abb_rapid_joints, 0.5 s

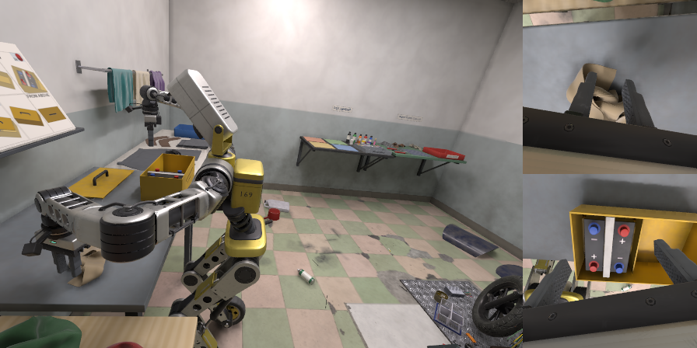R joints 138 49 -109 100 -56 103 -150, 386 -230 1092, 0 0 -100, 34 -94 0, 108. L joints 119 71 -123 111 -83 82 113, 394 344 868, -1 0 -100, 97 -24 -1, 34. Torso joints 317. Base. Camera -33 876 1400, -9 -93 -35, -99 5 13
T_ROB_R: MoveAbsJ [138.4,48.5,-108.7,100.0,-56.2,103.2,-150.0], vmax, fine, tool0;
T_ROB_R: g_MoveTo 107.9;
T_ROB_L: MoveAbsJ [119.1,70.8,-123.4,110.7,-83.2,81.9,112.5], vmax, fine, tool0;
T_ROB_L: g_MoveTo 34.4;
Set_torso [317.3];
Set_base [0.0,0.0,0.0];

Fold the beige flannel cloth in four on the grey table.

T_ROB_L: MoveAbsJ [118.6,71.1,-123.6,111.4,-84.2,81.1,113.1], vmax, fine, tool0;
T_ROB_L: g_MoveTo 31.4;
Set_base [0.1,0.0,0.0];
